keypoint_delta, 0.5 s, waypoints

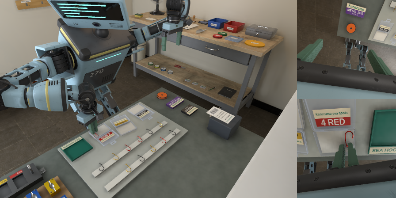R -241 658 677, 1 100 2, -55 2 -83, 9. L 128 370 1025, 0 100 0, -69 0 -72, 110. Base. Camera 687, 1 57 82, 100 -2 0

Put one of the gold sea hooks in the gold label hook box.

R624484370514500511483500487 L500500500 B500500500
